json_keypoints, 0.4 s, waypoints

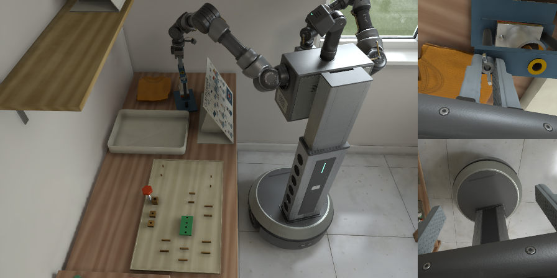R 378 -87 995, 0 0 -100, 0 -100 0, 110. L 528 586 1024, 0 0 -100, -98 19 0, 14. Base. Camera -1020 764 2063, 67 -14 -73, -23 -97 -2
{"right": {"points": [377.7, -87.0, 1115.2, 377.7, -22.1, 995.2, 377.7, -152.1, 995.2]}, "left": {"points": [528.7, 586.0, 1144.4, 511.7, 589.0, 1024.4, 545.1, 582.6, 1024.4]}, "base": [0.0, 0.0, 0.000]}

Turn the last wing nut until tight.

{"right": {"points": [378.0, -87.0, 1114.7, 378.1, -22.1, 994.7, 378.0, -152.1, 994.7]}, "left": {"points": [529.4, 586.8, 1144.8, 515.4, 594.1, 1024.8, 542.7, 579.1, 1024.8]}, "base": [-0.1, 0.0, 0.000]}
